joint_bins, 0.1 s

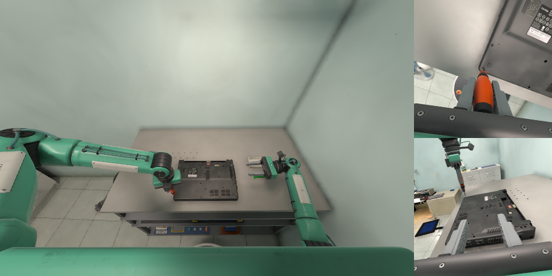R joints 10 18 5 79 -80 99 -90, 526 -228 119, 0 99 -12, 100 0 0, 50. L joints 80 43 -114 123 66 -69 -82, 416 166 122, 0 0 -100, 21 -98 0, 26. Torso joints 768. Base. Head 0 46. Camera 136 0 760, 69 0 -72, 0 -100 0

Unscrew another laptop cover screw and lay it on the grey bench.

128 128 128 128 128 128 128 116 132 127 123 128 129 131 84 0 128 128 128 128 128 128
